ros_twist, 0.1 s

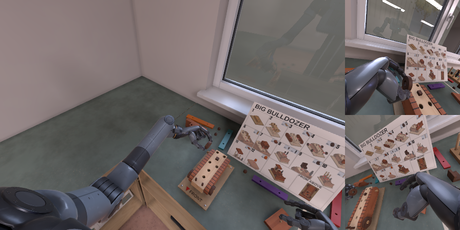R 442 -237 142, 18 85 -49, 84 -40 -37, 34, tips 17 12 123, 27 81 125, 6 44 75, -13 40 67. L 622 82 122, -15 -81 -56, -95 28 -15, 22, tips 16 -20 123, 26 -72 125, 6 -45 63, -14 -43 57. Base. Head 24 42. Camera 127 34 728, 68 30 -67, 41 -91 0

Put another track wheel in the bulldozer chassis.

right_twist: {linear: {x: 0.000, y: 0.000, z: 0.000}, angular: {x: 0.00, y: 0.00, z: 0.00}}
right_gripper: {position: 0.034}
right_thumb: {thumb_x: 0.000, thumb_y: 0.000, thumb_z: 0.000}
right_index: {index_x: 0.000, index_y: 0.000, index_z: 0.000}
right_middle: {middle_x: 0.000, middle_y: 0.000, middle_z: 0.000}
right_ring: {ring_x: 0.000, ring_y: 0.000, ring_z: 0.000}
left_twist: {linear: {x: 0.052, y: 0.043, z: -0.081}, angular: {x: -0.28, y: 0.08, z: 0.21}}
left_gripper: {position: 0.007}
left_thumb: {thumb_x: 0.000, thumb_y: 0.000, thumb_z: 0.000}
left_index: {index_x: 0.000, index_y: 0.000, index_z: 0.000}
left_middle: {middle_x: 0.000, middle_y: 0.000, middle_z: 0.000}
left_ring: {ring_x: 0.000, ring_y: 0.000, ring_z: 0.000}
cmd_vel: {linear: {x: 0.000, y: 0.000}, angular: {z: 0.00}}
head: {pan: 0.00, tilt: 0.00}
